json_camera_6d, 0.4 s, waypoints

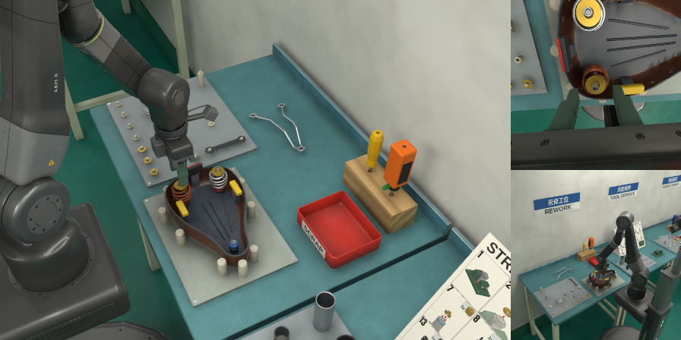R -170 6 1212, 1 70 72, 46 63 -62, 42. Base. Camera 1002, -1 -70 -72
{"arm": {"position": [-0.170, 0.006, 1.212], "rotation": [0.889, -0.338, 0.311, 0.459, 0.632, -0.625], "gripper": 0.042}, "base": [0.000, 0.000, 0.000]}

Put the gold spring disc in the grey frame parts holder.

{"arm": {"position": [-0.171, 0.027, 1.234], "rotation": [0.889, -0.335, 0.314, 0.459, 0.631, -0.626], "gripper": 0.042}, "base": [0.000, 0.000, -0.001]}
